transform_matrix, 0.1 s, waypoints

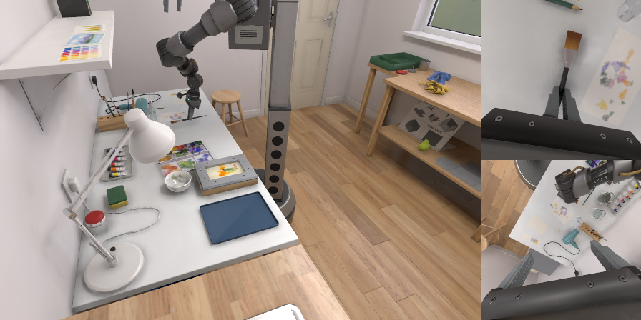R 451 -109 566, 15 6 -99, 24 97 10, 110. L 382 40 38, 22 12 -97, 50 -86 1, 9. Base. Camera -41 1458 769, 8 -81 -58, -100 -9 0
right matrix: -0.959 0.239 0.149 0.451 0.250 0.966 0.062 -0.109 -0.129 0.096 -0.987 0.566; gripper: 0.110
left matrix: 0.837 0.503 0.216 0.382 0.490 -0.864 0.115 0.040 0.245 0.009 -0.969 0.038; gripper: 0.009
base: 0.000 0.000 0.000

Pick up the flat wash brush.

right matrix: -0.962 0.231 0.146 0.451 0.242 0.968 0.063 -0.108 -0.127 0.096 -0.987 0.566
left matrix: 0.776 0.582 0.243 0.399 0.577 -0.811 0.099 0.038 0.255 0.064 -0.965 0.077; gripper: 0.000
